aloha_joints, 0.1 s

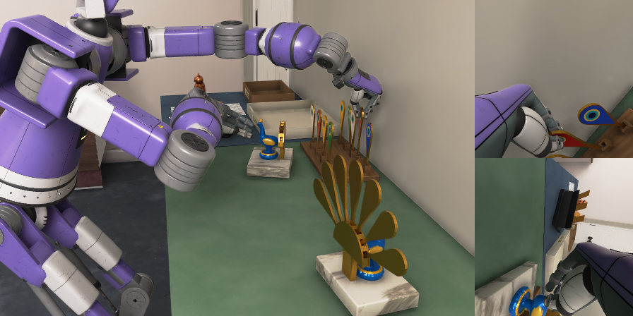R joints 88 13 -88 117 16 -52 -20, 417 202 927, 80 30 -52, -38 92 -6, 4, tips 15 37 124, 21 56 125, 4 57 126, -12 57 122. L joints 118 20 -93 53 48 -75 43, 728 228 984, -3 41 -91, -98 -19 -5, 0, tips 15 -37 125, 23 -51 126, 6 -53 125, -10 -40 61. Torso joints 410. Base. Camera 542 -1119 1371, -11 93 -36, 99 11 -2
[2.061, 0.356, -1.621, 0.930, 0.831, -1.308, 0.757, 0.00, 0.015, -0.037, 0.125, 0.023, -0.051, 0.126, 0.006, -0.053, 0.125, -0.010, -0.040, 0.061, 1.535, 0.226, -1.537, 2.043, 0.275, -0.900, -0.351, 0.05, 0.015, 0.037, 0.124, 0.021, 0.056, 0.125, 0.004, 0.057, 0.126, -0.012, 0.057, 0.122, 0.410, 0.000, 0.000, 0.000]

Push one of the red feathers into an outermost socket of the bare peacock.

[2.115, 0.445, -1.553, 1.036, 0.884, -1.345, 0.724, 0.00, 0.017, -0.049, 0.121, 0.023, -0.049, 0.124, 0.006, -0.050, 0.123, -0.010, -0.040, 0.059, 1.535, 0.225, -1.538, 2.043, 0.274, -0.902, -0.351, 0.04, 0.015, 0.037, 0.124, 0.021, 0.056, 0.125, 0.004, 0.057, 0.125, -0.012, 0.058, 0.122, 0.410, 0.000, 0.000, 0.000]
